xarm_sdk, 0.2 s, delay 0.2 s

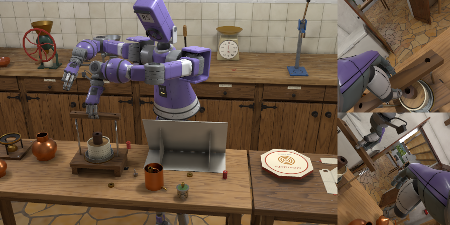R 429 -330 1191, 53 -4 -85, 69 61 40, 58, tips 15 10 124, 23 83 125, 6 83 125, -10 41 66. L 485 -87 1127, -11 -6 -99, -90 -41 12, 30, tips 16 -24 124, 21 -69 125, 4 -69 125, -12 -68 121. Base. Camera 1653 1230 1959, -72 -54 -43, -59 81 -2
right.set_servo_cartesian([428.9, -329.7, 1190.7, 155.0, 20.4, 122.2])
right.set_gripper_position(514)
right.move_thumb(15.3, 10.1, 124.3)
right.move_index(23.5, 83.0, 125.1)
right.move_middle(6.4, 83.3, 125.2)
right.move_ring(-10.3, 40.5, 65.6)
left.set_servo_cartesian([485.3, -87.4, 1127.5, 172.8, -0.3, -65.6])
left.set_gripper_position(268)
left.move_thumb(15.9, -24.1, 124.1)
left.move_index(21.3, -69.3, 125.1)
left.move_middle(4.3, -69.3, 124.7)
left.move_ring(-12.3, -68.4, 121.4)
base.move(0.0, 0.0, 0.0)

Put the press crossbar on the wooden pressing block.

right.set_servo_cartesian([428.9, -329.6, 1190.7, 155.0, 20.4, 122.2])
right.set_gripper_position(516)
right.move_thumb(14.6, 9.9, 124.3)
right.move_index(23.5, 83.2, 125.1)
right.move_middle(6.4, 82.7, 125.2)
right.move_ring(-10.3, 40.3, 65.4)
left.set_servo_cartesian([486.1, -88.2, 1117.7, 173.3, -0.4, -63.8])
left.set_gripper_position(139)
left.move_thumb(18.0, -60.1, 110.0)
left.move_index(20.4, -47.6, 118.0)
left.move_middle(4.7, -58.6, 120.9)
left.move_ring(-12.4, -61.9, 120.0)
base.move(-0.1, 0.0, 0.0)
